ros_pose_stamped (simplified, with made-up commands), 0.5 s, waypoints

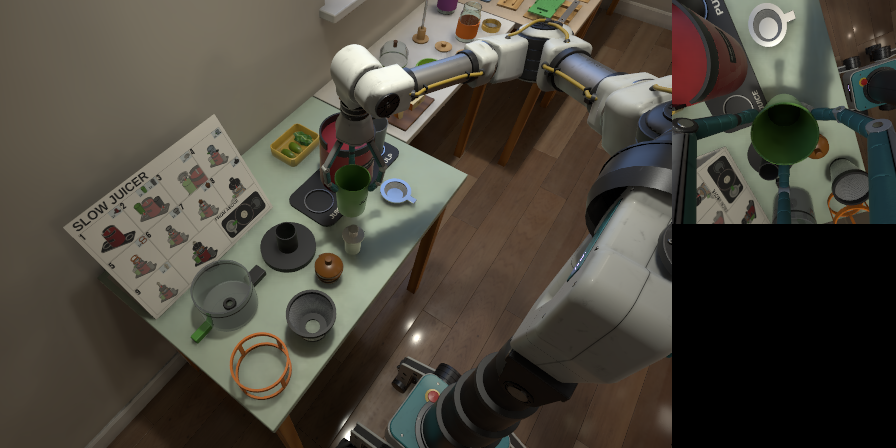R 507 -159 214, 0 0 -100, -67 74 0, 76, tips 0 -43 199, 39 23 199, -39 23 200. Base. Camera 105 367 990, 37 -43 -82, -76 -65 0
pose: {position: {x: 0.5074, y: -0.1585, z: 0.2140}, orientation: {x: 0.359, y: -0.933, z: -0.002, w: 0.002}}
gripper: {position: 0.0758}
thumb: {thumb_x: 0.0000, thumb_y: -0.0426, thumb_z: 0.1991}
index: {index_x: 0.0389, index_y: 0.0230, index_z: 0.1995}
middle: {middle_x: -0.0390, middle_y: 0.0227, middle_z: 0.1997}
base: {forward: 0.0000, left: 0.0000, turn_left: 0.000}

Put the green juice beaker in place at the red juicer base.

pose: {position: {x: 0.6211, y: -0.1663, z: 0.1565}, orientation: {x: 0.487, y: -0.873, z: -0.001, w: 0.001}}
gripper: {position: 0.0611}
thumb: {thumb_x: 0.0000, thumb_y: -0.0275, thumb_z: 0.1968}
index: {index_x: 0.0180, index_y: 0.0101, index_z: 0.1957}
middle: {middle_x: -0.0177, middle_y: 0.0099, middle_z: 0.1958}
base: {forward: 0.0001, left: -0.0001, turn_left: 0.000}
